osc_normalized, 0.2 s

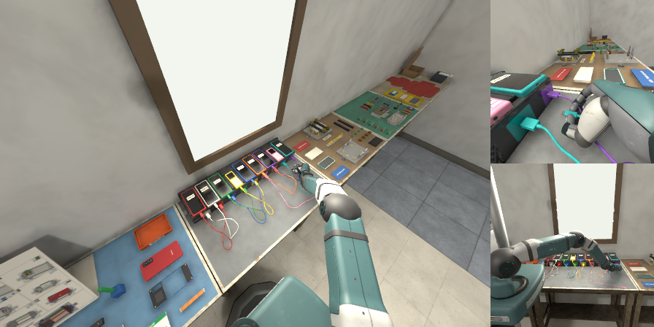R 635 550 11, 4 72 -69, 100 -4 1, 2, tips 18 35 106, 19 57 108, 6 45 63. Base. Head 52 50. Camera -13 234 825, 40 51 -77, 79 -62 0

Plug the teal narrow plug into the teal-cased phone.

[0.043, 0.099, 0.127, -0.007, 0.004, 0.006, 1.00, -0.007, -0.044, 0.032, -0.010, 0.044, 0.032, 0.000, -0.001, -0.007, 0.000, 0.000, 0.000, 0.000, 0.000]
